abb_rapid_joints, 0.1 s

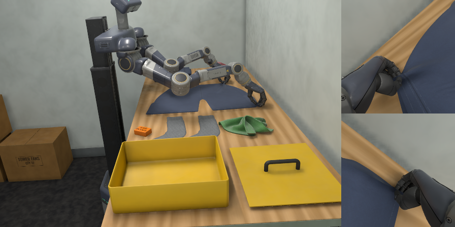R joints 23 72 -64 45 48 -59 19, 731 -221 14, 0 0 -100, 100 0 0, 0, tips 17 47 117, 20 61 123, 4 63 122, -12 67 122, -28 70 109. L joints -41 70 82 84 -44 -68 -44, 610 205 14, 0 0 -100, -100 0 0, 0, tips 17 -48 117, 20 -61 123, 5 -64 123, -12 -67 122, -28 -69 109. Torso joints 473. Base. Camera 350 -1820 639, -5 93 -38, 100 2 -8
T_ROB_R: MoveAbsJ [23.0,71.9,-64.2,44.8,47.6,-58.6,19.4], vmax, fine, tool0;
T_ROB_R: g_MoveTo 0.0;
T_ROB_R: Set_thumb [17.0,47.2,116.9];
T_ROB_R: Set_index [20.2,61.4,122.8];
T_ROB_R: Set_middle [4.3,62.6,122.2];
T_ROB_R: Set_ring [-12.2,67.2,121.7];
T_ROB_R: Set_little [-27.6,69.7,109.1];
T_ROB_L: MoveAbsJ [-40.8,69.6,81.5,84.0,-43.8,-67.8,-44.1], vmax, fine, tool0;
T_ROB_L: g_MoveTo 0.0;
T_ROB_L: Set_thumb [17.1,-47.9,116.9];
T_ROB_L: Set_index [20.4,-61.5,123.1];
T_ROB_L: Set_middle [4.6,-64.0,122.8];
T_ROB_L: Set_ring [-12.1,-67.5,121.6];
T_ROB_L: Set_little [-27.7,-69.3,109.1];
Set_torso [473.0];
Set_base [0.0,0.0,0.0];

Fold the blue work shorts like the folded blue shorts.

T_ROB_R: MoveAbsJ [23.5,71.6,-64.3,45.8,47.3,-59.0,19.8], vmax, fine, tool0;
T_ROB_R: Set_thumb [18.0,54.2,114.9];
T_ROB_R: Set_index [20.3,51.4,120.8];
T_ROB_R: Set_middle [4.3,57.9,121.9];
T_ROB_R: Set_ring [-12.2,61.2,121.7];
T_ROB_R: Set_little [-27.6,63.7,109.1];
T_ROB_L: MoveAbsJ [-41.0,69.3,81.7,84.4,-43.7,-68.0,-44.3], vmax, fine, tool0;
T_ROB_L: Set_thumb [17.1,-52.9,115.9];
T_ROB_L: Set_index [20.4,-52.5,121.1];
T_ROB_L: Set_middle [4.6,-60.0,122.8];
T_ROB_L: Set_ring [-12.1,-61.8,121.6];
T_ROB_L: Set_little [-27.7,-63.3,109.1];
Set_base [-0.2,0.0,0.0];
